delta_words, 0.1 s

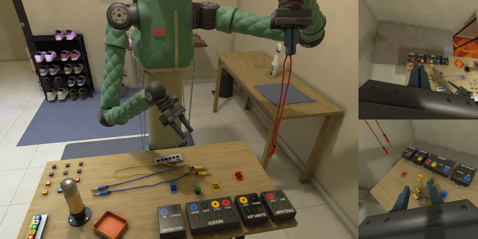R 34 588 777, 61 66 -44, -58 0 -82, 44. L 344 233 729, 1 84 -54, -100 0 -3, 3. Base. Camera 817, 0 56 83, 100 -1 0

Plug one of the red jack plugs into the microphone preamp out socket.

R right 50 near 13 cw 1 L right 6 down 20 near 6 ccw 7 close 3 B500500500
